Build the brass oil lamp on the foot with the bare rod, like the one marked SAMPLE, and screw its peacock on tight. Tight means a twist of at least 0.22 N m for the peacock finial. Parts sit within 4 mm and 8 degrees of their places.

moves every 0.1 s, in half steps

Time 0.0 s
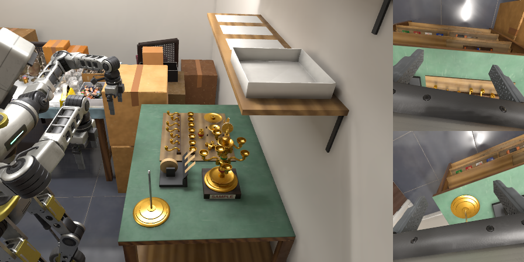C535 R413672456500600500508500600110e404627385 L415680555500600500508500600110e350636585

hold
R498498491
R495494478
R488488453
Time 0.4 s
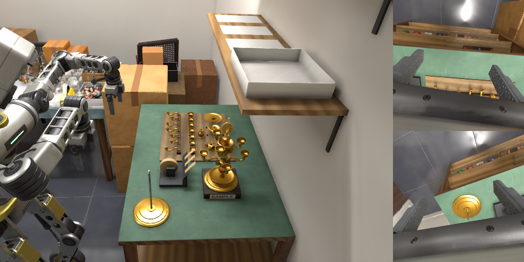C535 R413671454500600500508500600110e404627383 L415680556500600500508500600110e350636585

R480482426
R477478409
R473476398
R473474393
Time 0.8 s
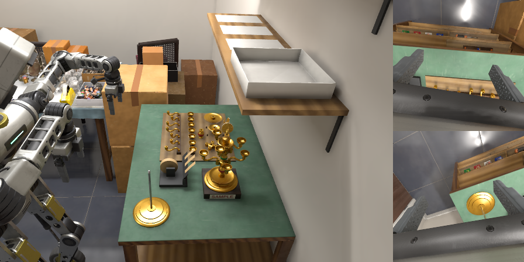C535 R407666433500600501508499600110e397628366 L415680555500600500508500600110e350636585

R473474393e435498410
R472474395e420488412
R473474393e416498420
R473472393e418514426
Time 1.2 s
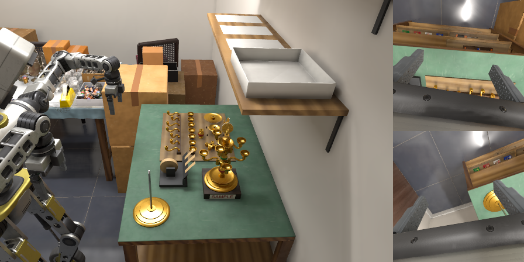C535 R401661410501600501508499600110e381627347 L415680555500600500508500600110e350637585

R473474393e412512435
R473474393e408514442
R473474393e415524453
R475476406e424520465
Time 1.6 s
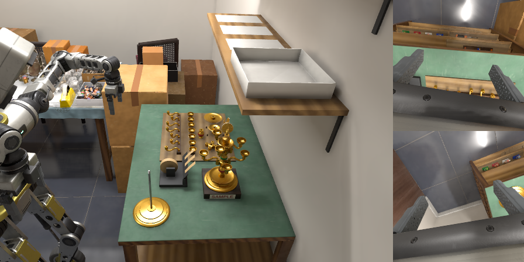C535 R395655388501600501508499600110e361632334 L415680555500600500508500600110e350637585

R481480425e428502477
R485484438e431488486
R487486447e438484492
R490490458e452488495
